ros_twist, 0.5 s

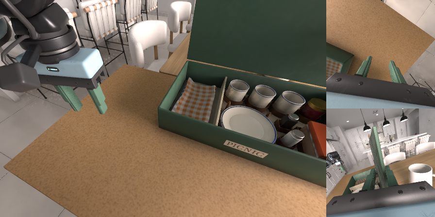R 587 -564 304, 59 81 0, 81 -59 -4, 27. L 446 162 172, 0 0 -100, 14 99 0, 49. Base. Head 0 48. Camera 241 0 392, 67 0 -74, 0 -100 0

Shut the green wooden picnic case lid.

right_twist: {linear: {x: -0.023, y: 0.012, z: 0.008}, angular: {x: -0.06, y: -0.13, z: 0.05}}
right_gripper: {position: 0.027}
left_twist: {linear: {x: 0.000, y: 0.000, z: 0.000}, angular: {x: 0.00, y: 0.00, z: 0.00}}
left_gripper: {position: 0.049}
cmd_vel: {linear: {x: 0.000, y: 0.000}, angular: {z: 0.000}}
head: {pan: 0.00, tilt: 0.00}
